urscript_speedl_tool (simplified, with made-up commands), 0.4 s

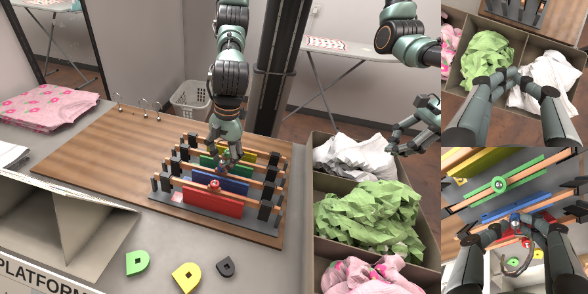R 32 431 457, 0 100 0, 80 1 -61, 19, tips 0 -18 145, 12 17 146, -12 17 147. L 460 350 444, -42 91 1, 3 1 100, 0, tips 0 6 144, 12 -3 146, -12 -3 146. Base. Camera 1397, 4 64 76, 100 -6 0

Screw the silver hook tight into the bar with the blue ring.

right: speedl(in_tool([-0.004, 0.004, 0.002, -0.01, 0.01, -2.15]), a=5)
right: rq_move(217)
right: set_thumb([0.000, 0.000, 0.000])
right: set_index([0.000, 0.000, 0.000])
right: set_middle([0.000, 0.000, 0.000])
left: speedl(in_tool([0.000, 0.000, 0.000, 0.00, 0.00, 0.00]), a=5)
left: rq_move(255)
left: set_thumb([0.000, 0.000, 0.000])
left: set_index([0.000, 0.000, 0.000])
left: set_middle([0.000, 0.000, 0.000])
set_base([0.000, 0.000, 0.000])
